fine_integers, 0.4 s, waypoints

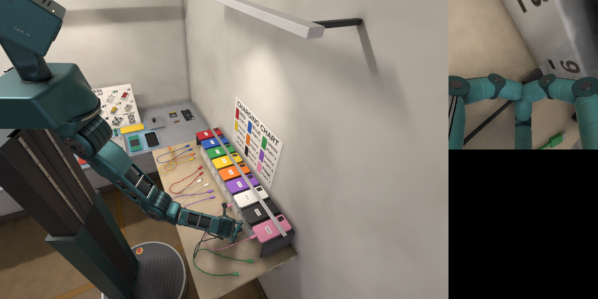R 556 -7 31, 51 21 -83, 72 -64 28, 0, tips 0 -9 137, 5 3 135, -8 5 137. Base. Camera 445 -524 1016, 5 74 -67, 100 -4 3
55603,-653,3073,26623,13174,8929,0,0,-900,13705,529,305,13525,-819,473,13714,0,0,0

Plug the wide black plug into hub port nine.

55468,-720,3218,25896,13594,10074,0,0,304,12796,-671,-395,12415,679,-426,12405,1,0,4
